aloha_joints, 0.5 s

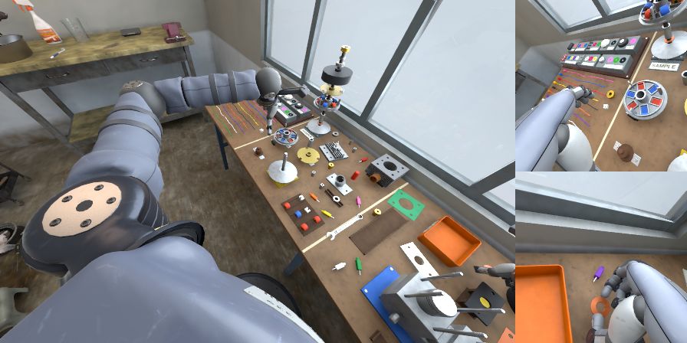R joints 62 68 -85 98 34 -66 114, 559 -451 821, 22 11 -97, 48 -88 0, 15, tips 17 25 107, 17 65 108, 6 44 67, -10 41 60, -22 40 55. L joints 83 57 -83 101 51 -82 76, 601 330 974, 0 0 -100, -87 -50 0, 96, tips 15 31 112, 21 -124 112, 4 -125 114, -13 -124 110, -29 -119 90. Torso joints 679. Base. Head 35 52. Camera 112 43 1384, 50 36 -79, 58 -81 0
[1.456, 0.993, -1.450, 1.761, 0.894, -1.434, 1.319, 1.00, 0.015, 0.031, 0.112, 0.021, -0.124, 0.112, 0.004, -0.125, 0.114, -0.013, -0.124, 0.110, -0.029, -0.119, 0.090, 1.083, 1.187, -1.491, 1.704, 0.592, -1.146, 1.996, 0.15, 0.017, 0.025, 0.107, 0.017, 0.065, 0.108, 0.006, 0.044, 0.067, -0.010, 0.041, 0.060, -0.022, 0.040, 0.055, 0.679, 0.000, 0.000, 0.000, 0.619, 0.908]

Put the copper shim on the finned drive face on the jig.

[1.456, 0.992, -1.450, 1.760, 0.894, -1.434, 1.319, 1.00, 0.015, 0.031, 0.112, 0.021, -0.124, 0.112, 0.004, -0.125, 0.114, -0.013, -0.124, 0.110, -0.029, -0.120, 0.089, 1.200, 1.172, -1.471, 1.921, 0.650, -1.275, 1.884, 0.12, 0.017, 0.026, 0.105, 0.019, 0.062, 0.106, 0.006, 0.044, 0.068, -0.010, 0.042, 0.060, -0.021, 0.040, 0.055, 0.679, 0.000, 0.000, 0.000, 0.619, 0.908]
